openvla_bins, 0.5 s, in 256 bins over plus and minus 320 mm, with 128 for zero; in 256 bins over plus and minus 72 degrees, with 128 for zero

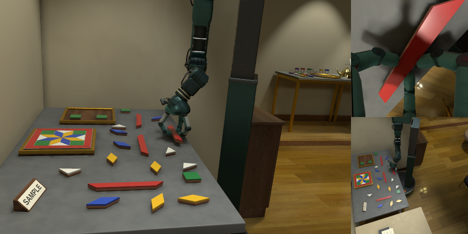R 2 73 1259, -7 96 27, 97 1 23, 27, tips 0 -25 136, 18 10 135, -18 10 135. Base. Camera 419, 7 -96 -27

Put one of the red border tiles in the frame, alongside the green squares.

108 121 115 126 157 136 22 128 128 128 128 128 128 128 127 128 128 128 128
